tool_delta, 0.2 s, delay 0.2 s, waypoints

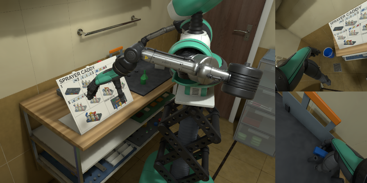R -13 769 1770, 1 100 0, -87 1 49, 60, tips 15 9 124, 24 82 125, 6 84 125, -10 40 66, -21 39 60. L -93 462 718, 1 100 0, 96 -1 -27, 96, tips 15 12 123, 21 -106 124, 4 -106 125, -12 -107 122, -28 -104 102. Base. Camera 797, 2 52 86, 100 -4 0

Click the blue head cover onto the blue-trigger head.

R499503502500500500487t500506500i500492500m500492500r500500500l501500500 L500500500501500500500 B500500500
